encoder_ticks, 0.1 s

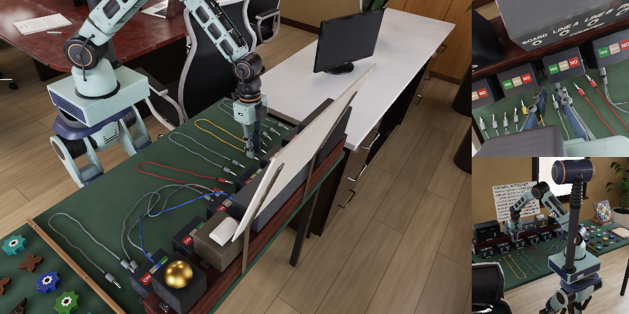R joints -33 41 -19 94 13 38 14, 579 173 118, 17 -2 -98, -7 -100 1, 22. Torso joints 384. Base. Camera 1016 -535 833, -43 60 -67, 79 61 3
1670,2518,1833,3121,2195,2476,2211,22,384,0,0,2048

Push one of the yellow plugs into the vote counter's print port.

1609,2531,1830,3130,2199,2457,2278,22,384,0,0,2048
